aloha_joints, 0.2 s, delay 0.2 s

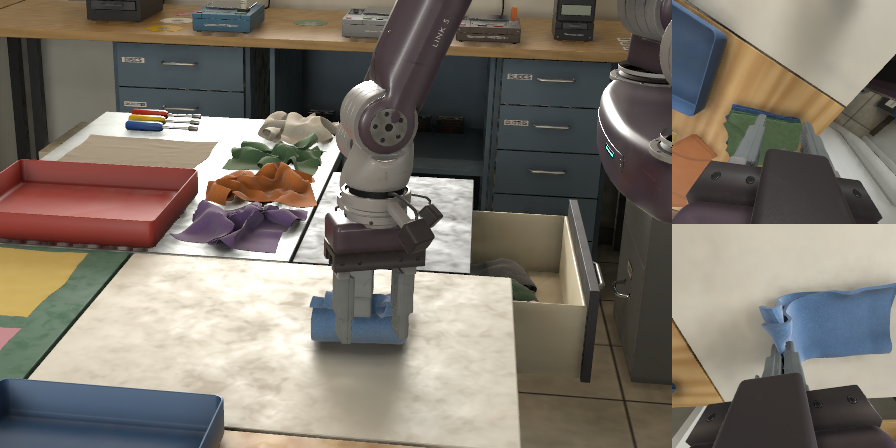R joints -31 66 7 82 9 24 22, 449 61 872, -1 7 -100, 1 -100 -7, 8. L joints 22 28 34 93 0 24 -91, 412 331 973, 0 0 -100, -94 -35 0, 50. Torso joints 825. Base. Camera 329 1336 1456, 11 -93 -34, -99 -13 2
[0.381, 0.494, 0.598, 1.621, -0.006, 0.425, -1.585, 0.53, -0.539, 1.144, 0.130, 1.429, 0.162, 0.410, 0.377, 0.08, 0.825, 0.000, 0.000, 0.000]

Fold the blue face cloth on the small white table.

[0.381, 0.494, 0.599, 1.621, -0.006, 0.424, -1.585, 0.53, -0.444, 1.031, 0.211, 1.522, 0.484, 0.344, -0.025, 0.04, 0.825, 0.000, 0.000, 0.000]
